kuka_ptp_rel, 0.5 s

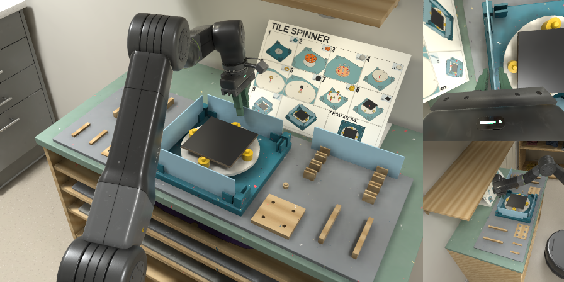R joints -17 60 48 -12 76 111, 729 97 104, -1 -21 -98, -100 0 1, 22. Torso joints 494. Base. Camera -214 -396 888, 64 41 -65, 53 -85 -1

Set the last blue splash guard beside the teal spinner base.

PTP_REL {A1 2.05, A2 -2.37, A3 -0.98, A4 -0.64, A5 2.67, A6 -2.43}
